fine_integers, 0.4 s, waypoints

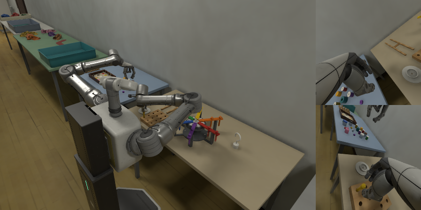R 402 247 112, 0 0 -100, 71 70 0, 31, tips 15 27 134, 25 74 135, 6 74 135, -11 43 71. L 472 522 247, 0 0 -100, -100 4 0, 28, tips 15 -28 134, 26 -73 136, 7 -73 135, -11 -43 71. Base. Camera -362 -841 952, 54 66 -52, 77 -64 -1
40167,24696,11163,-12133,-28970,-43,3146,1464,2672,13417,2533,7443,13548,648,7433,13528,-1069,4337,7113,47224,52209,24736,21697,-22678,24,2819,1492,-2842,13415,2586,-7277,13556,697,-7284,13518,-1056,-4344,7095,0,0,0

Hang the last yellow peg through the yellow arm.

40167,24696,8963,-12128,-28971,-32,1297,1617,3639,13416,2539,6403,13561,649,6387,13540,-1066,4341,7029,47224,52172,24747,21702,-22685,9,2855,1513,-2868,13413,2586,-7294,13560,693,-7201,13511,-1063,-4325,7115,-8,-4,-15
